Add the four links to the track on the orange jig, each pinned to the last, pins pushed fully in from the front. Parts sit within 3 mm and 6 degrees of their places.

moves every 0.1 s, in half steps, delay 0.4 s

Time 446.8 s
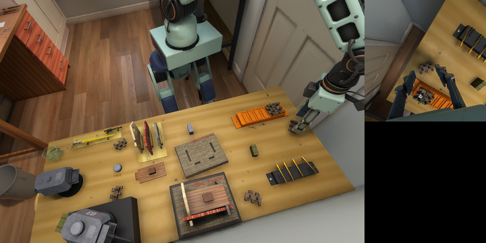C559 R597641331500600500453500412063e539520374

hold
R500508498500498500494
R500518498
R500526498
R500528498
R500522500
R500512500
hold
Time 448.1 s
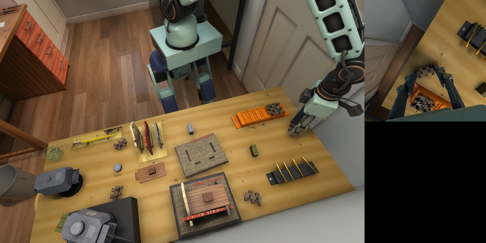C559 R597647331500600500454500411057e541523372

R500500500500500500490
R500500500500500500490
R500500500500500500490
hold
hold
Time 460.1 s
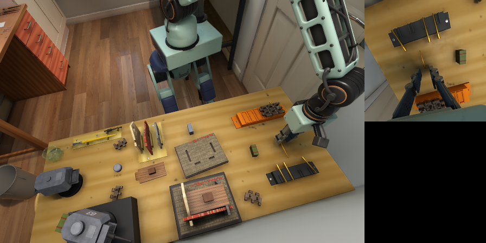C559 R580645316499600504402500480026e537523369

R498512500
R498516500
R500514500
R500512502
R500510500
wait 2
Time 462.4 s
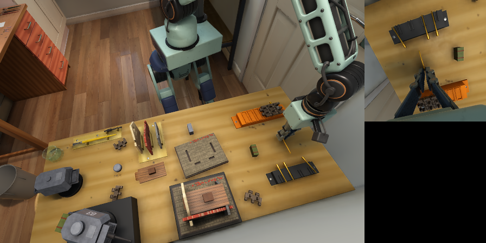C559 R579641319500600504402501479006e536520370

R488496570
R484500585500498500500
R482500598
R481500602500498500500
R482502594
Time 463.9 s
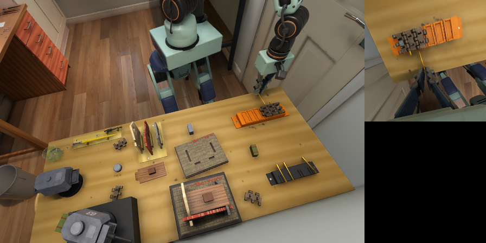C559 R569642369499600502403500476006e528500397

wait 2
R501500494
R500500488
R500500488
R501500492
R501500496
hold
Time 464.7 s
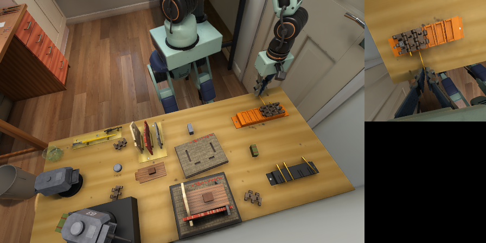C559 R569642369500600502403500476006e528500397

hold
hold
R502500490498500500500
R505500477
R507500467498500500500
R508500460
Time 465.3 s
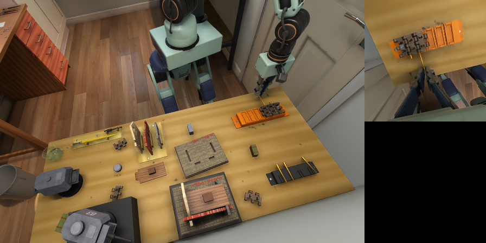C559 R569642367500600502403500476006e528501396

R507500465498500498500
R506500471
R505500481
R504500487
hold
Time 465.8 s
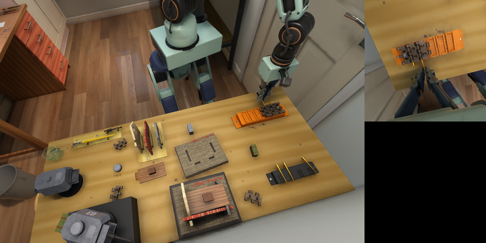C559 R571642359500600500403500476006e530502393

hold
hold
R500500500498500500510
R500500500498500500506
R500500500500500500500
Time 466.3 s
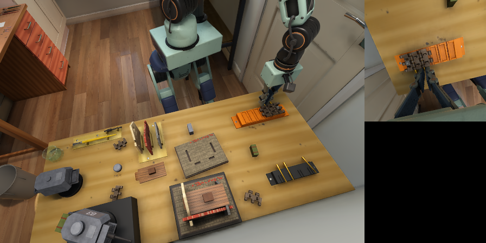C559 R572642356500600500403500476006e530503391

hold
hold
hold
R500484502
R499468496
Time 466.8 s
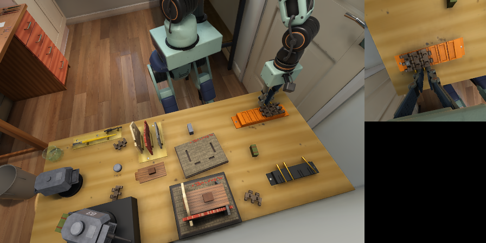C559 R571642356500600500403500476013e530503392

R492462475498506500500
R484466450498510500540
R476476423498516502540
R469488401496520503540
R466496392494520501540
R465494390494522501500
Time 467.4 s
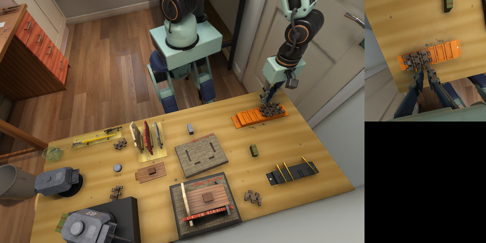C559 R571636354500600499403500477013e527501393

R466494392494522501500
R466496392494522501500
R466494392494522501500
R466494392492522501500
R466494392492520501500
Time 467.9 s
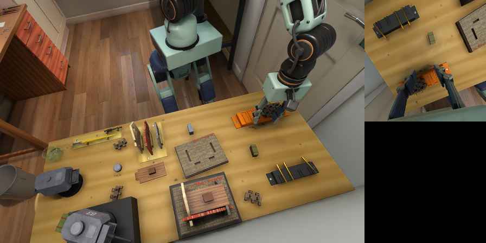C559 R563632325498600496400498497064e527506382

R466494392494520499500
R466494392494522499500
R468496396492520499500
R474496409492518499500
R477496427494514499500
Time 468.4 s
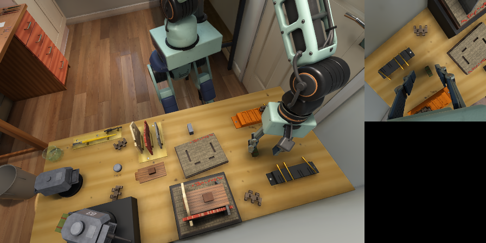C559 R554631295496600491402498517064e527516368

R485504454496508499500
R493516477498504500500
R499536490498502500500
R499550496
R500544498
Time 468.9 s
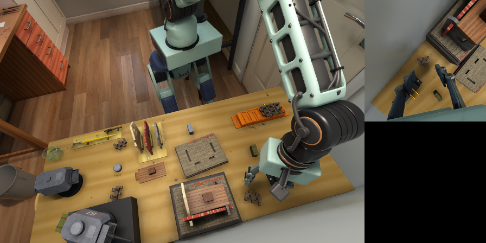C559 R547629272495599488406500533064e526526358

R500528500
R500512500
R500506500
hold
hold
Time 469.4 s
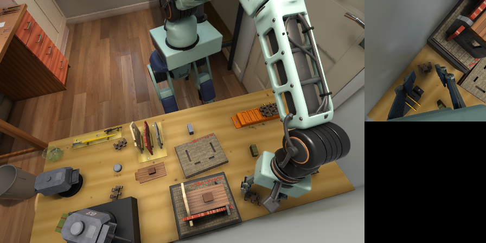C559 R546639269495599487406500535064e527533354

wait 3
R500508500500500500494
R502518502
R502526502
R502528500
R500522500
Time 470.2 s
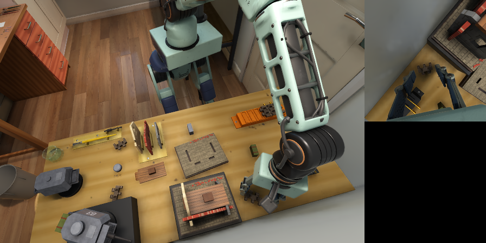C559 R546640269495599487406500535064e527533354

R500512500
hold
hold
R500500500500502500460
R500500500500502500460
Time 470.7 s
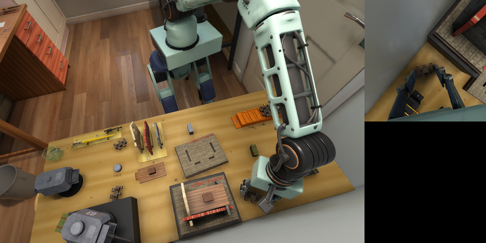C559 R546646269495599487406500535058e528536352

R500500500500500500460
R500500500500500500460
R500500500500500500490
R500500500500500500490
R500500500500500500490
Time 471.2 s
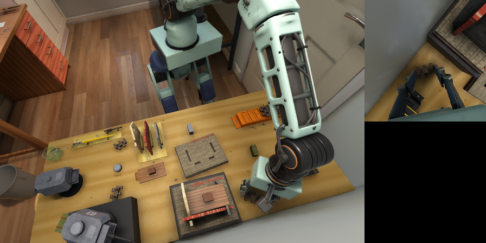C559 R546647269495599487407500536049e528536352

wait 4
R500484500
R500468502500498500500
R502452516502486500500
R507448533504472501500
R514460556505454503500
R519482576507438503500
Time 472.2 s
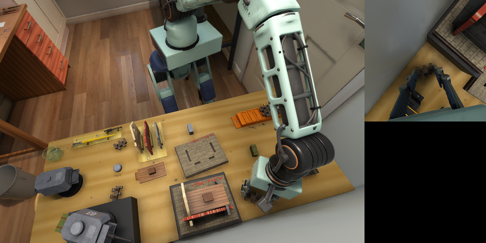C559 R547645269495599487406500535049e527534353

R523492586508428501500
R521492588508426501500
R521492588508428501500
R523494588506428499500
R523494588506426497500
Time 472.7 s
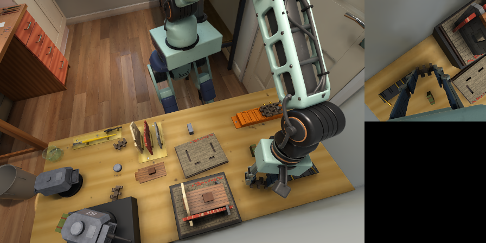C559 R549636281498599488400498503049e524523360

R521494588504426497500
R521494588504428497500
R521494588504428497500
R521492586501428496500
R523494586501426494500
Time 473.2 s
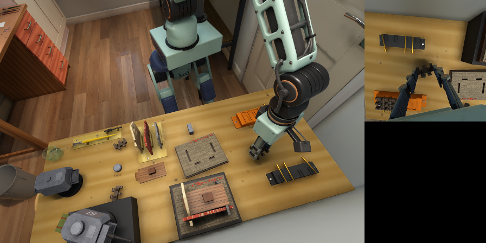C559 R555634305504600494422499438049e517511369

R523494586499428494500
R521496584499432494500
R516508566499446494500
R511522547499460496500
R507528523502478498500
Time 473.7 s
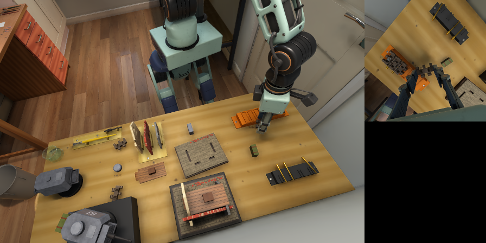C559 R561632331510599500486501401049e508502378

R503522508
R500512500
R498504500
hold
hold
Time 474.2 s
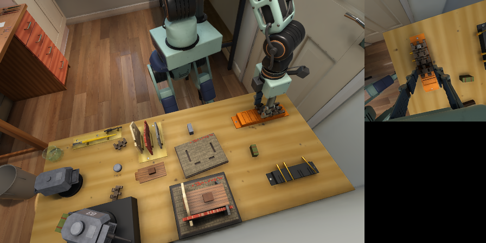C559 R564636344513599503524500403049e507502378

hold
hold
R500500500
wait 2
R500504498500500498500
R499510496499500496500
R500514498
R500514500
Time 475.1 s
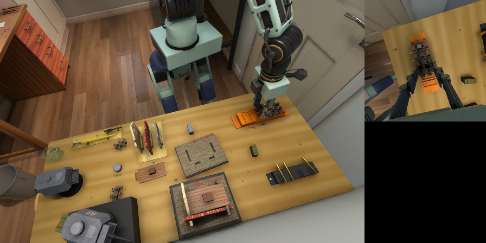C559 R564637344513599504524500403049e508502377

R500512500
R500508500500500500510
R500504500
hold
hold
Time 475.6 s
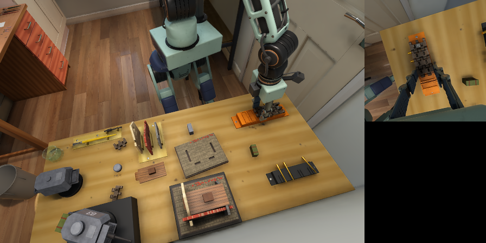C559 R564640344515599504524500403049e508504375

R500500500
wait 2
R500484500
R502468498500502500466
R508464487500512502500
R518468473503524504500
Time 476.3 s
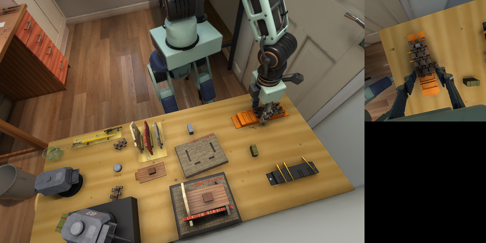C559 R564641344515599504524500403059e508504374

R531484453505542505500
R543498433507560509500
R549506420507570509500
R552508417505574509500
R550508418503574510500
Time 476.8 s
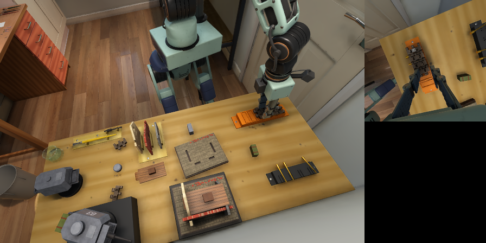C559 R566634340514599503511501401027e508502377

R552508417501574510500
R552510417499574508500
R551510422497572509500
R541512433497560507500
R531516449497546505500
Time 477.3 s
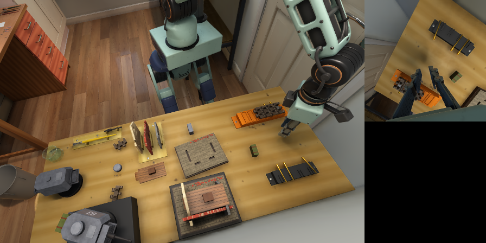C559 R580635319506600503447505415025e524514369

R518518469498528500500
R510518488498510498500
R501512496
hold
R500502500
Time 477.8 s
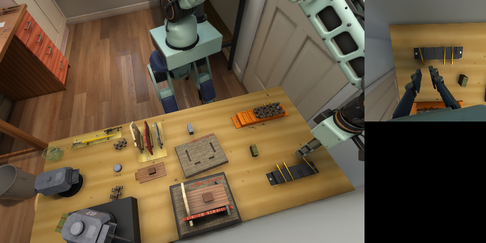C559 R591639301499600501410500456025e540532363

R500500500500500500500
hold
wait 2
R500506500500500500490
R500510500
R500514500500498500500
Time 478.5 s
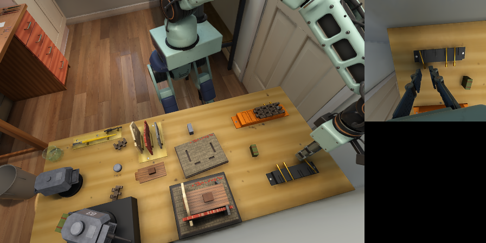C559 R592641301500600500409500457025e541535362

R500516502
R500514502
R500510500
hold
hold
R500500500500500500484
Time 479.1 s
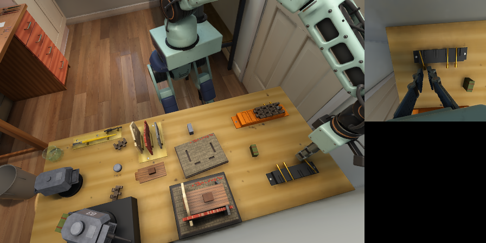C559 R592644301500600500410500457015e541536361

hold
hold
hold
hold
hold
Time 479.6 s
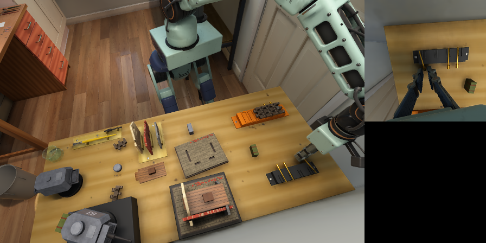C559 R592645301500600500410500457015e541537361

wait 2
R500486500
R497472507
R486464530500504500500
R476464556500506500500
R469472575500506500500
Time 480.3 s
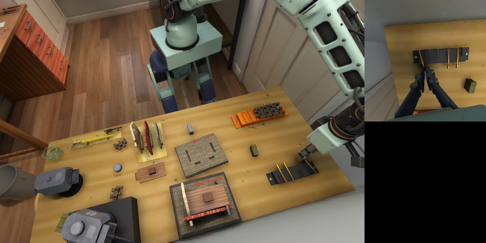C559 R592645301500600500410500457006e541537361

R463482588502508502500
R460488595502508502500
R458488597502508502500
R460490597502508502500
R460492595504508501500
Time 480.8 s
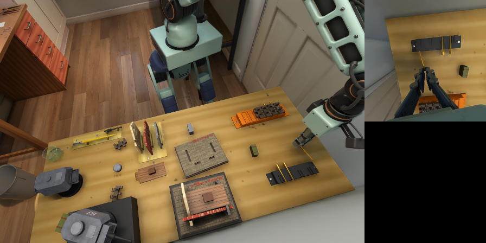C559 R587637311501600499408500460006e537523369

R460496595504508501500
R458498595502508502500
R460500597502508502500
R461500593502508502500
R466502582502506502500
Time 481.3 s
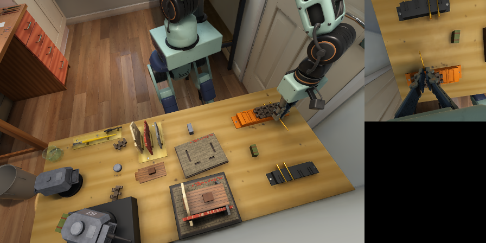C559 R575634340500600500405500468006e528504387

R472508567502506500500
R482524541
R492538517
R499534504
R500522500
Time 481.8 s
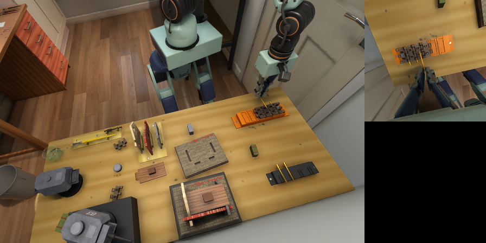C559 R565634362500600501403500474006e522497398

R500510500
hold
hold
R500500498
hold
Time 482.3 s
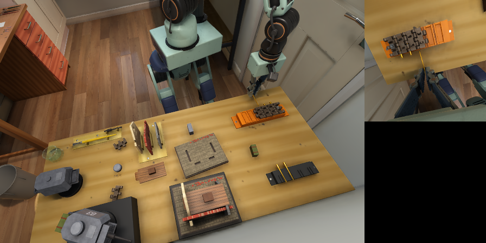C559 R562642368500600502403500475006e525499397

hold
hold
R501500494
R504502489498500502500
R504502487
R502502490
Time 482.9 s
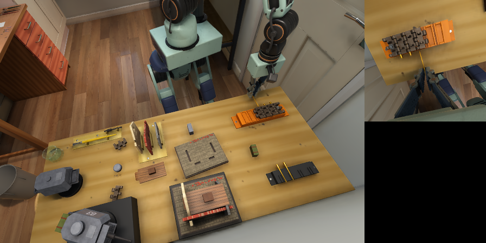C559 R562642367500600502403500475006e525499396

R501500492
hold
hold
R502498500
R499498504
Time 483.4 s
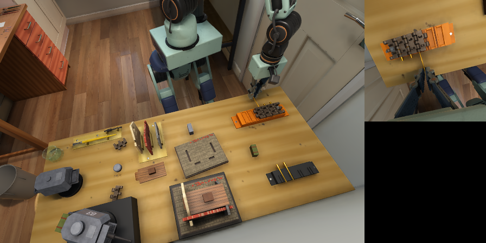C559 R563642366499600501403499475006e526500396

R497498509
R498500510
R498500510
hold
hold
hold
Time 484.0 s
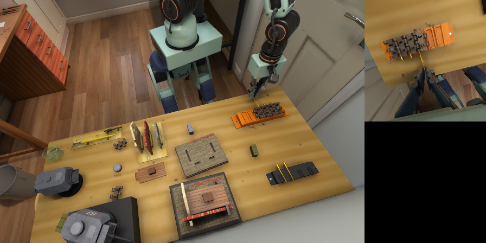C559 R562642366499600501403499476006e525499397

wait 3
R501498496502500498500
R502498490
R502498488
R503500491
R501500496
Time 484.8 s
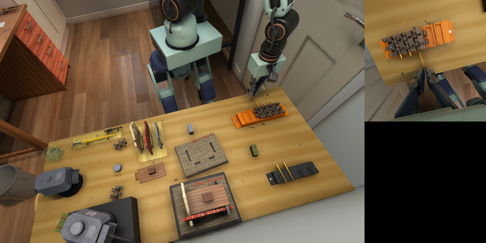C559 R562642367499600501403499475006e525499397

hold
hold
R502500490
R505502479
R507502467498500498500
R508500460
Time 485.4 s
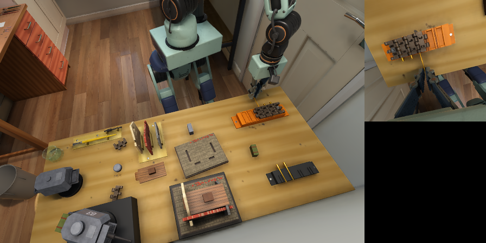C559 R563642365500600502403500475006e525499395

R509498462
R506500473498500500500
R503500481
R504500487
hold
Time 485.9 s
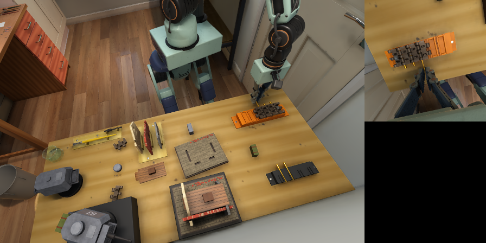C559 R564642358501600501403501475006e526501392

R501500496
hold
hold
R500500498
R500500500500500500510
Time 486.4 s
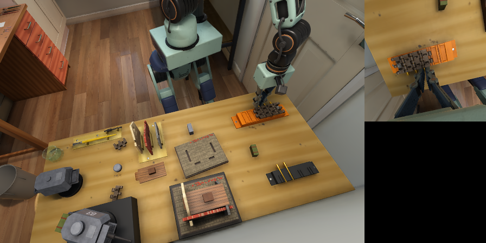C559 R565642354500600500403500475006e527502390

R500500500500500500506
hold
hold
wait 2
R500488502
R496472501
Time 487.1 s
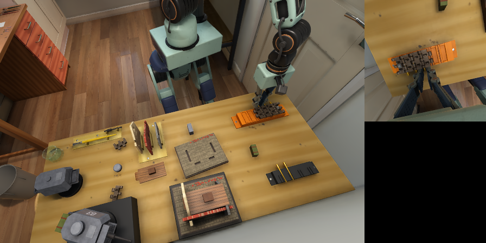C559 R565642354501600500403501475012e527502391

R477458493500498500500
R450454487500496500540
R424460481500496500540
R405472476500494500540
R397478473500492500540
R395478473500492502500
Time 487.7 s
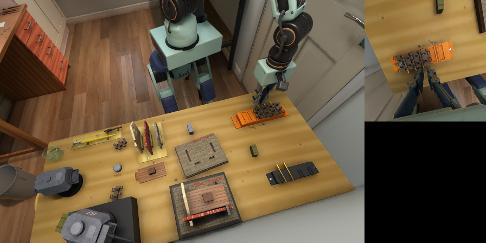C559 R562635353500600500403500474013e520498394

R397478475500492502500
R395478473500492502500
R395478473500492502500
R395478473500494502500
R397478473500494502500
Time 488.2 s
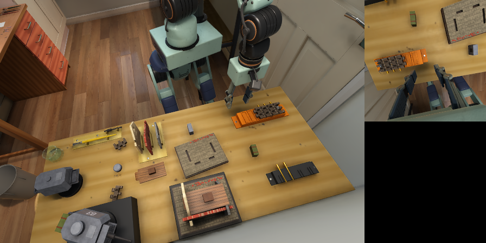C559 R539628347501600500405501469063e508493397

R395478471500492502500
R397480473500492502500
R397478473500492502500
R397478473498492502500
R395478475498492502500
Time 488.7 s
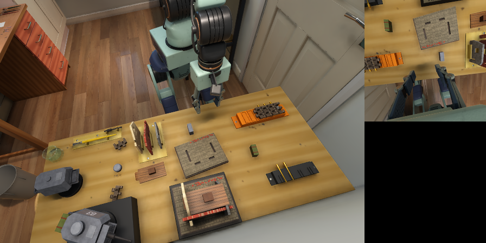C559 R510622339501600500407501462064e497491401

R395480473500494502500
R395478473500494502500
R395478473500492502500
R397478475500492502500
R397480473500492502500
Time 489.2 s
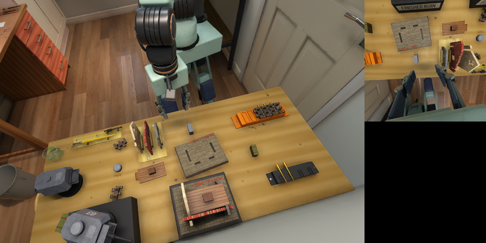C559 R482616332501600500411501455064e491491399

R397480473498492502500
R395478473498492502500
R399482475500494502500
R414502476500494500500
R431530482
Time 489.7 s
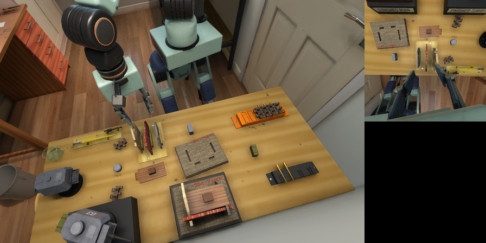C559 R454610324501600501414501449064e485494391

R458564490498498502500
R483592494
R498604498
R500604500
R500586500e488532461
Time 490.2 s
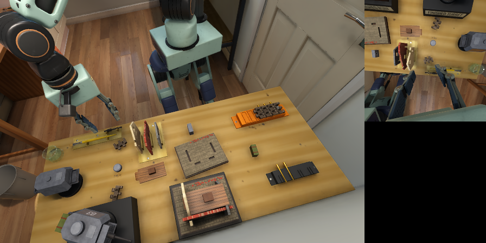C559 R428611317501600500417501444064e474502377

R502564502e494526471
R502536500
R500518500
R500508500
R500504500
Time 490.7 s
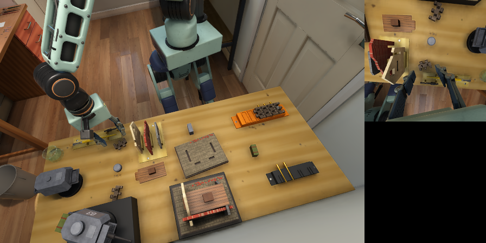C559 R427637316500600500417500444064e470511366

R500502500
hold
hold
hold
hold
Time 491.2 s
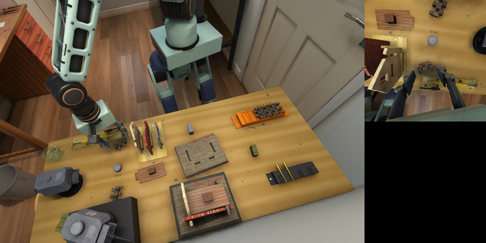C559 R427641316500600500417500444064e469512365

R502508500500498500494
R502518500
R502528500
R502528500
R500522500
R500512500
hold
